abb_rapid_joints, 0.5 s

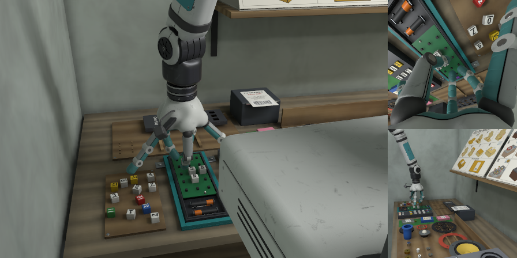R joints -22 39 115 -4 23 26, 506 177 882, 6 -1 -100, 100 -1 6, 24, tips 0 -21 147, 113 -37 129, 11 16 146, -11 16 147, -112 -36 129. Torso joints 762. Base. Camera -133 320 1289, 86 -23 -46, -25 -97 0
MoveAbsJ [-22.4,38.8,115.0,-3.8,23.1,26.5], vmax, fine, tool0;
g_MoveTo 23.6;
Set_thumb [0.0,-20.5,147.1];
Set_index [112.9,-36.6,129.2];
Set_middle [11.4,15.6,146.4];
Set_ring [-11.4,15.8,146.6];
Set_little [-112.3,-36.5,129.5];
Set_torso [761.7];
Set_base [0.0,0.0,0.0];

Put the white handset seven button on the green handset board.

MoveAbsJ [-29.9,42.2,110.9,-0.1,26.8,33.0], vmax, fine, tool0;
g_MoveTo 22.9;
Set_thumb [0.0,-20.0,146.8];
Set_index [113.7,-36.3,128.3];
Set_middle [11.5,15.6,146.3];
Set_ring [-10.8,15.3,146.6];
Set_little [-112.6,-36.6,129.2];
Set_base [-0.1,0.0,0.0];
